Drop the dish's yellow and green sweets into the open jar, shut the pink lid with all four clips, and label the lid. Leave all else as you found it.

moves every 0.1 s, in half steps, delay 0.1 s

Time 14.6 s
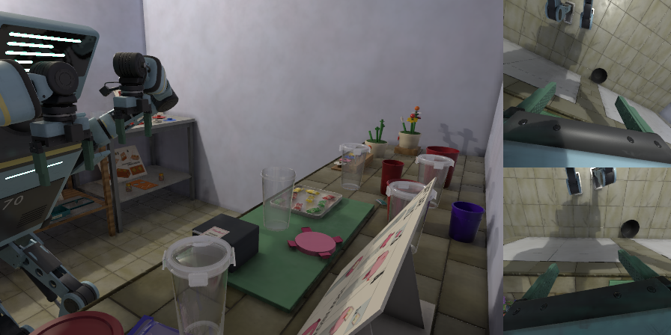C518 R398566433500600500535499594110e358533370 L415559500499600500535500594110e419531571

hold
R500496500e508506502 L500496500
R500486500e515512500 L498486499e510504493
R498472499e518510503 L498472499e516502488
R498462499e517500507 L500462500e514492487
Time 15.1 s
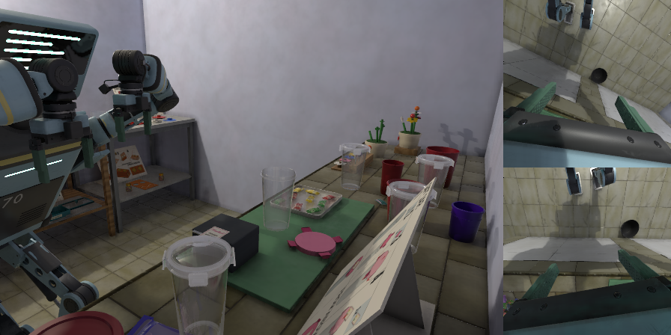C518 R398564433500600501535499594110e359534370 L415556500500600500535500594110e420531571

R499452502e516490511 L499452502e510482486
R499448502499500498500e513482512 L499450502e506476487
R500456500e508480508 L500456500501500498500e503474490
R500464500500500500500e505480505 L500462500e500472494
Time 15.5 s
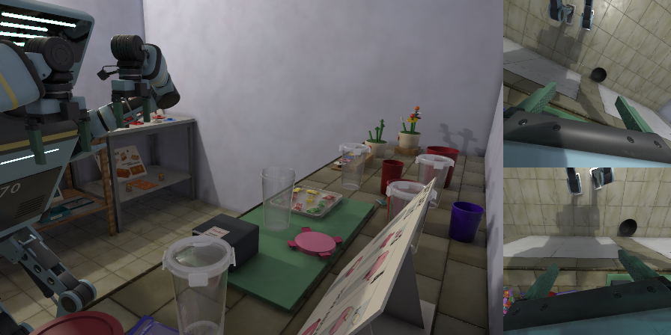C518 R398552433502600500535499594110e363531372 L415545500500600500535500594110e422526567

R501464498e504478507 L500462500e497468497
R500466500e503478505 L500466500e496468501
R500468500e501474504 L500468500e496468501
R500466500e499470504 L500468500e496466501
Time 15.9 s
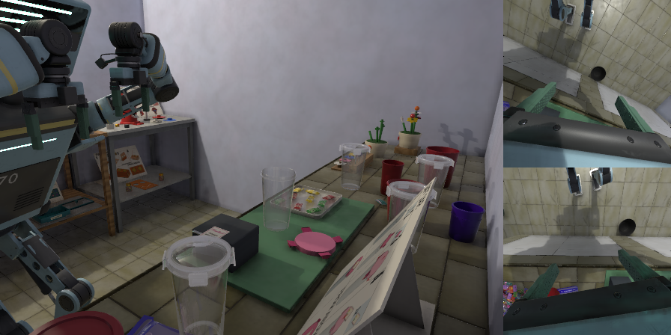C518 R398544433501600500535499594110e363526373 L415537500500600500535500594110e421519567

R500462500e497464503 L500464500e496462501
R500458500e495458505 L501458498e493458502
R500462500e495460505 L500460500e494460500
R500462500e495462505 L500460500e494462500
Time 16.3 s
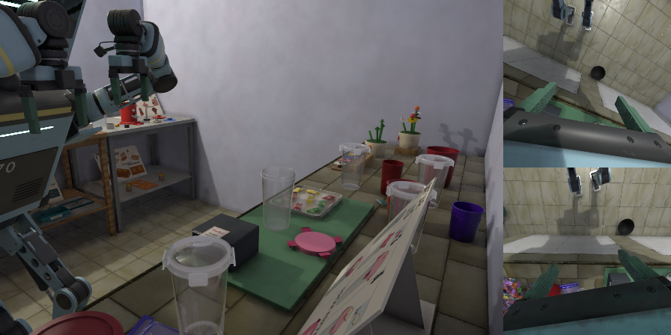C518 R398537433501600500535499594110e363520374 L415530500500600500535499594110e420513567

R500466500e495466503 L500466500e496466501
R500466500e495466503 L500466500e496466501
R502468501e495466503 L501468498e495466503
R502478501e496470501 L501478498499500502500e496470505
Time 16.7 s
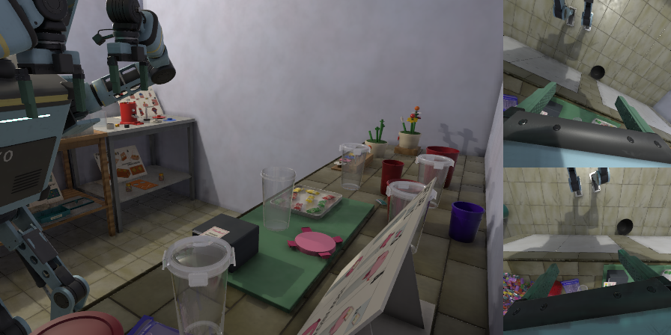C518 R398528433501600500535499594110e361510375 L415521500500600500535499594110e419503567

R502492499499500502500e496484499 L502490499e499482504
hold
L502504501
hold
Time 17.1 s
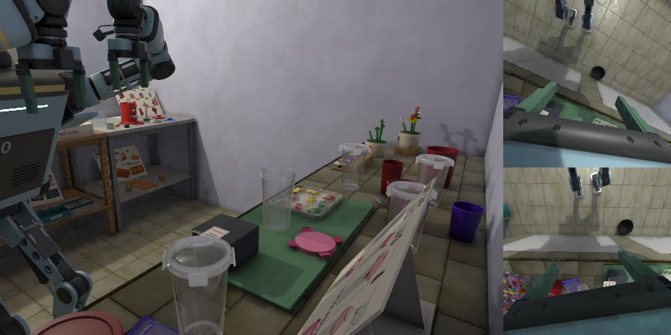C518 R398528433500600500535500594110e361508374 L416520500499600500535500594110e419501567

hold
hold
B504502499
B512506495
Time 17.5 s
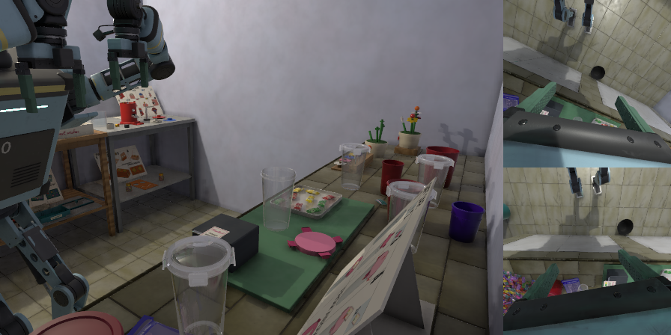C518 R398527433500600500535500594110e361508375 L416520500500600500535500594110e419501568

B523510491
B534515487
B543519484
B551523481
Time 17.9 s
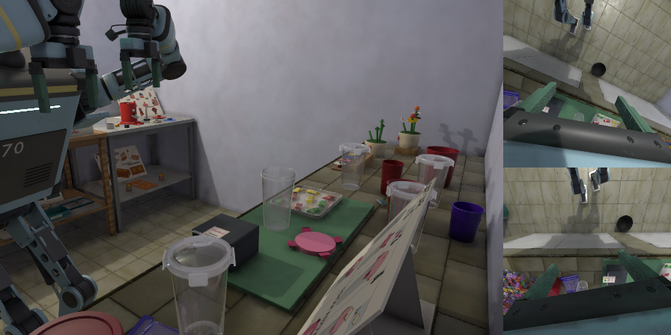C518 R408527431501600500538500593110e368508374 L428520497500600500538500593110e430501565

B556525479
B558526478
B558525478
R498500499 B557525479
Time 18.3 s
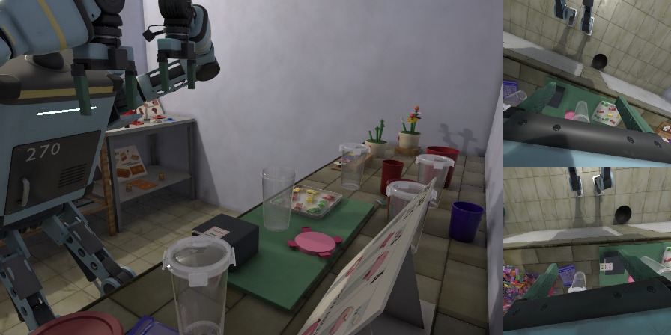C518 R435527425500600500544500590110e391508371 L459520490500600500544500590110e469501557

B553523480
B547521482
B540518485
B531514488
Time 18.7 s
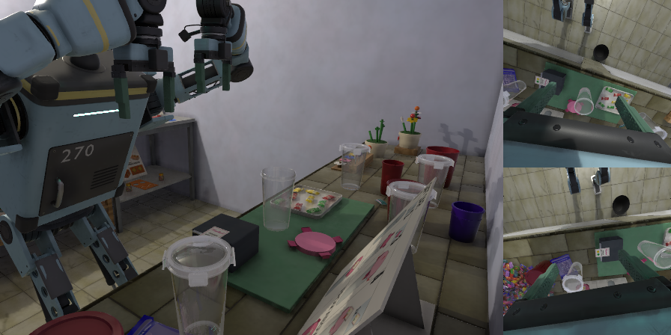C518 R453528419500600500549500587110e404508368 L480520483499600500549500587110e490501550

B520509492
B509504497
hold
hold
